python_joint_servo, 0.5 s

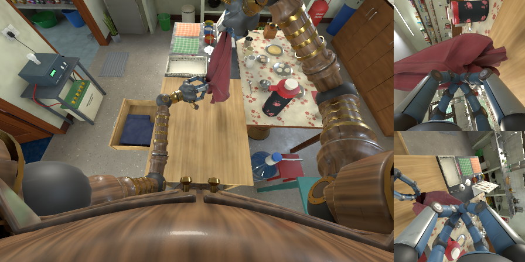R joints 37 67 -59 120 45 -98 119, 765 -110 722, 68 18 -71, 43 -88 19, 5, tips 0 -10 175, 12 -3 176, 3 15 174, -10 0 175. L joints -55 7 54 102 60 -58 -25, 733 -27 409, 60 -77 -19, -58 -26 -77, 9, tips 0 15 175, 11 1 173, 0 -13 174, -13 0 174. Torso joints 538. Base. Camera 100 1 1077, 44 2 -90, 4 -100 0
right.servo_j([0.652, 1.176, -1.032, 2.100, 0.786, -1.712, 2.068])
right.gripper.move(0.005)
right.move_thumb(0.000, -0.010, 0.175)
right.move_index(0.012, -0.003, 0.176)
right.move_middle(0.003, 0.015, 0.174)
right.move_ring(-0.010, 0.000, 0.175)
left.servo_j([-0.963, 0.114, 0.934, 1.789, 1.045, -1.012, -0.434])
left.gripper.move(0.009)
left.move_thumb(0.000, 0.015, 0.175)
left.move_index(0.011, 0.001, 0.173)
left.move_middle(0.000, -0.013, 0.174)
left.move_ring(-0.013, 0.000, 0.174)
torso.move(0.538)
base.move(0.000, 0.000, 0.000)

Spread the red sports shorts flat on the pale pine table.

right.servo_j([0.627, 1.168, -1.044, 2.103, 0.760, -1.718, 2.089])
right.gripper.move(0.000)
right.move_thumb(0.000, 0.002, 0.167)
right.move_index(-0.011, 0.000, 0.161)
right.move_middle(0.000, -0.005, 0.162)
right.move_ring(0.011, 0.000, 0.160)
left.servo_j([-1.013, 0.082, 0.912, 1.700, 1.217, -0.859, -0.475])
left.gripper.move(0.000)
left.move_thumb(0.000, 0.003, 0.168)
left.move_index(-0.005, 0.000, 0.162)
left.move_middle(0.000, 0.004, 0.163)
left.move_ring(0.005, 0.000, 0.162)
